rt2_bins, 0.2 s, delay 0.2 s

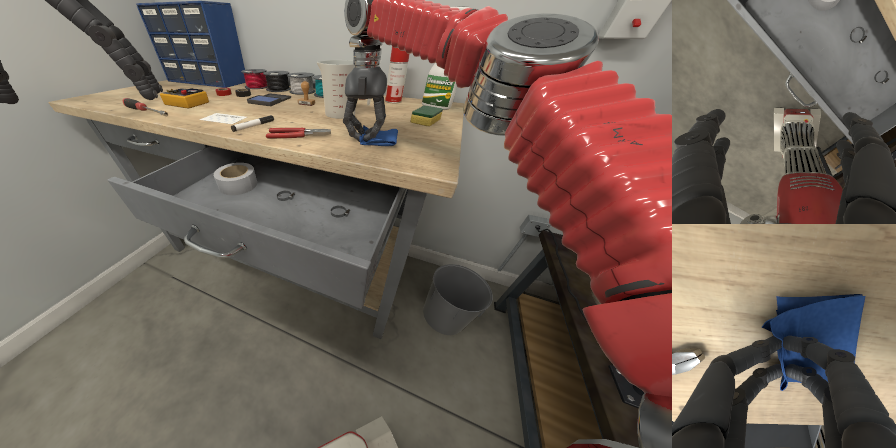R 721 -315 913, -2 -4 -100, -61 -79 4, 0, tips 19 -8 144, 18 6 142, -18 8 143, -18 -8 143. L 582 145 1073, 0 0 -100, 0 -100 0, 126, tips 18 74 147, 18 -74 147, -18 -74 147, -18 74 147. Camera 187 -30 1130, 70 -27 -66, -36 -93 0

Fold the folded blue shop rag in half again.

0 127 128 127 128 128 128 255 128 128 128 128 128 128 128 128 128 128 128 128 128 128 128 128 128 128 0 128 128 128 128 128 128 128 128 128 128 128 128
